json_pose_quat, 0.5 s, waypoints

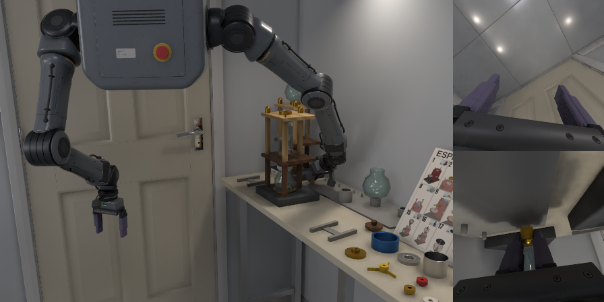R 537 -549 840, 70 32 -64, -42 91 0, 20. L 200 216 747, 0 0 -100, 34 94 0, 94. Base. Camera -1199 -258 1357, 97 4 -22, 3 -100 -2
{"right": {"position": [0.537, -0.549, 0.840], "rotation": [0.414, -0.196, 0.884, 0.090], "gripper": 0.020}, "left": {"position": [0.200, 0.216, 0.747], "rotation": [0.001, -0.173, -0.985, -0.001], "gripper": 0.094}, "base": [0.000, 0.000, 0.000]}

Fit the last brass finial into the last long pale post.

{"right": {"position": [0.495, -0.557, 1.032], "rotation": [0.406, -0.253, 0.870, 0.118], "gripper": 0.000}, "left": {"position": [0.200, 0.215, 0.746]}, "base": [0.000, 0.000, -0.001]}
